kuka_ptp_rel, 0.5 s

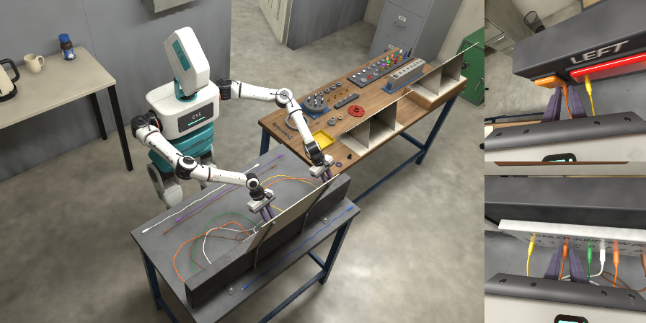R joints 85 -3 -106 52 -109 52 -111, 670 57 57, 50 14 -85, 0 -99 -16, 19. L joints 92 44 -119 61 -104 43 -153, 691 459 58, 50 23 -83, 0 -96 -27, 19. Torso joints 383. Base. Camera 1400 -822 1716, -50 45 -74, 63 77 4

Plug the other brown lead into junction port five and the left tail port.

R: PTP_REL {A1 3.11, A2 3.97, A3 -0.19, A4 8.85, A5 -1.09, A6 2.92, A7 5.94}
L: PTP_REL {A1 3.90, A2 3.24, A3 -1.24, A4 8.52, A5 -4.75, A6 3.21, A7 7.34}
SET_base({forward -0.3, left -0.1, turn_left 0.02})
